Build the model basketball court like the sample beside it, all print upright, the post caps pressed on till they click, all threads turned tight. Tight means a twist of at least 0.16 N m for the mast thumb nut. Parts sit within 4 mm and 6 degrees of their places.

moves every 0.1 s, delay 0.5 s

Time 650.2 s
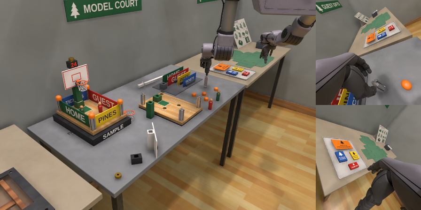C529 R696643682500600500515500599096t515488623i526605624m505606625r484606622l460602603e681576581 L587659652499600500478500402037t515479624i523427625m505427625r489460566l473462560e582590551

L500513500
Lt500499500i500501500m500501500
L500503499t500495499i500502499m500501499l500500499
Lt499500500i500501500m500501500l500501500
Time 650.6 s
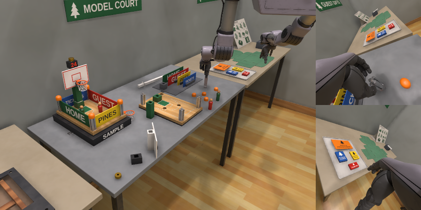C529 R696643682500600500515500599096t515488623i526605624m505606625r484606622l460602603e681576581 L586664652500600500480500402037t515479624i523427625m505427625r489460566l473462560e582590552

Lt500497500i500504500m500504500
Lt500498501
Li500504500m500504500
Lt500496500i500504500m500504500
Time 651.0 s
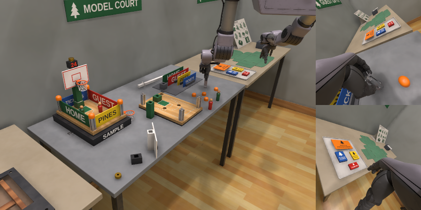C529 R696643682500600500515500599096t515488623i526605624m505606625r484606622l460602603e681576581 L586668652500600500480500402030t515476624i522431625m505431625r489460566l473462560e582590554

Lt500495500i500504500m500504500
Li500504500m500504500
Lt500496499i500502499m500501499
Lt501489497i500505498m500504498r500500498l500499498
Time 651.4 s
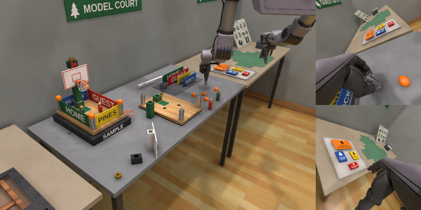C529 R696643682500600500515500599096t515488623i526605624m505606625r484606622l460602603e681576581 L586669652500600500480500402024t515473624i522435625m505434625r489460566l473463560e582590554

Lt502481494i499508497m500507497r500500497l500500497
Lt502480493i499509497m500509496
L500496501i499511497m500510496r500500497l500500498
L500489501r500500497l500500498
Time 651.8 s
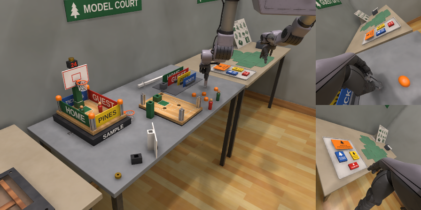C529 R696643682500600500515500599096t515488623i526605624m505606625r484606622l460602603e681576581 L586669652500600500480500402019t515471625i522437626m505438625r489460566l473463560e582590554

L496481498500499500500l500500498
L490475495500496501500r500500497l500500498
L479477490500491502500
L467487484501486503500r500499497l500499498
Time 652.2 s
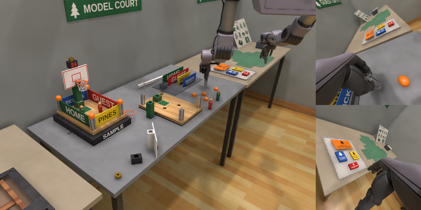C529 R696643682500600500515500599096t515488623i526605624m505606625r484606622l460602603e681576581 L586669652500600500480500402016t515469624i522437625m505438625r489460563l473463557e582590554

L459496479502484503500
L457499478502483504500
L456498479502482504500r500499499l500499498
L458498480502483504500
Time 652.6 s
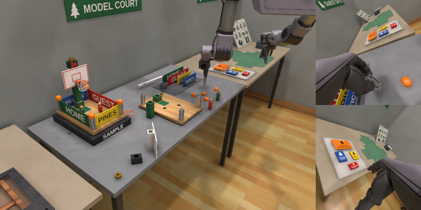C529 R696643682500600500515500599096t515488623i526605624m505606625r484606622l460602603e681576581 L583660650499600500484500401016t515469624i522438625m505438625r489460559l473463555e581590550

L457498479502483504500
L456499478501482504500r500499499l500499499
L456499478501482504500
L457498480502482504500
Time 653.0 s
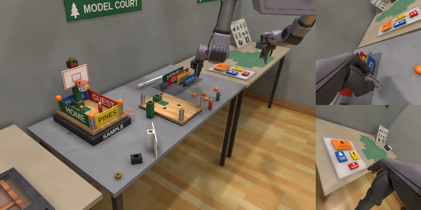C529 R696643682500600500515500599096t515488623i526605624m505606625r484606622l460602603e681576581 L566658642494600502508502400016t515469624i522438625m505438625r488459557l473462553e573588540

L457498479502482504500
L456498479502482504500
L458498480502482504500
L458499480501482504500
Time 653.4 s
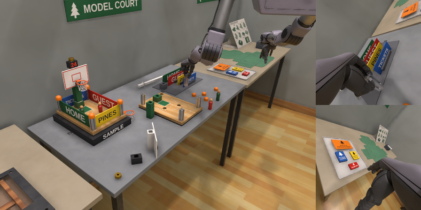C529 R696643682500600500515500599096t515488623i526605624m505606625r484606622l460602603e681576581 L548657632488599502533505406016t515469624i522438625m505438625r488458556l472461551e562584532

L458500479501482505500
L459501480501483504500
L468505485501487503500
L483511493501493502500
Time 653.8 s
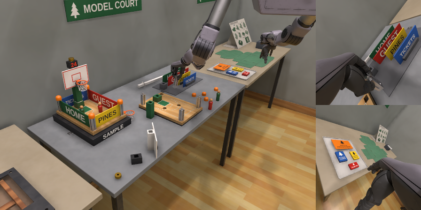C529 R696643682500600500515500599096t515488623i526605624m505606625r484606622l460602603e681576581 L529656623483598501555511417016t515469624i522438625m505438625r488457556l472460551e552579528

L496513497
hold
L500501500
hold
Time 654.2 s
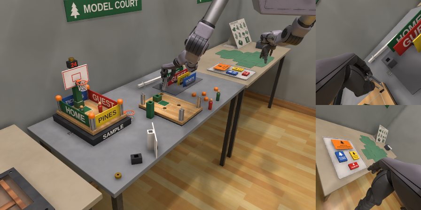C529 R696643682500600500515500599096t515488623i526605624m505606625r484606622l460602603e681576581 L512656614477597498573515434016t515469624i522438625m505438625r488457556l472460551e544575527

hold
hold
L499502500501502501500
L499505500502503502500
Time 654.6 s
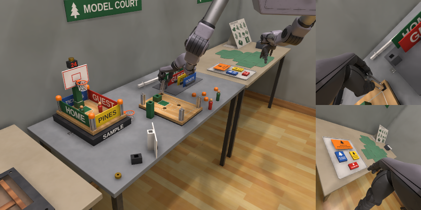C529 R696643682500600500515500599096t515488623i526605624m505606625r484606622l460602603e681576581 L509660613476597497576517437016t515469624i522438625m505438625r488457556l472460551e544576528

L500507499502503501500
L501506500
L501504500500500500500
hold
L503500500
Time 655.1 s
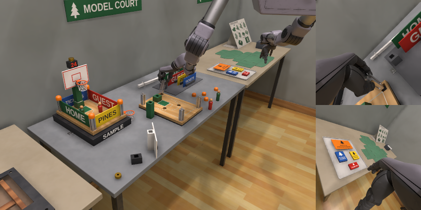C529 R696643682500600500515500599096t515488623i526605624m505606625r484606622l460602603e681576581 L509660613476597498575518436016t515469624i522438625m505438625r488457556l472460551e544576528

L505500500
L506501501
L505501501
L501501500500500498500
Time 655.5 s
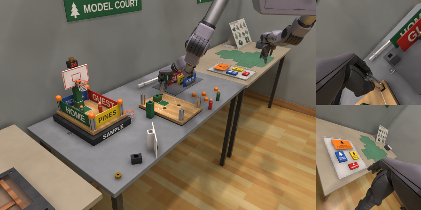C529 R696643682500600500515500599096t515488623i526605624m505606625r484606622l460602603e681576581 L509662613475597500573520435016t515469624i522438625m505438625r488457556l472460551e545576529

L498501500500500495500
L493502499501500492500
L490503499501500489500
L488505498501500488500
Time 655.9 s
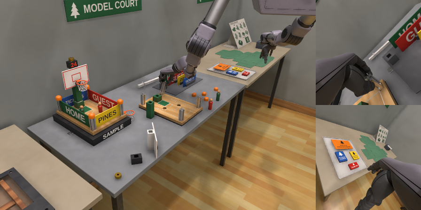C529 R696643682500600500515500599096t515488623i526605624m505606625r484606622l460602603e681576581 L511663613474597500573519435016t515469624i522438625m505438625r488457556l472460551e547577528

L488506499501500489500
L491506499500500491500
L493505499500500494500
L496503500500500497500
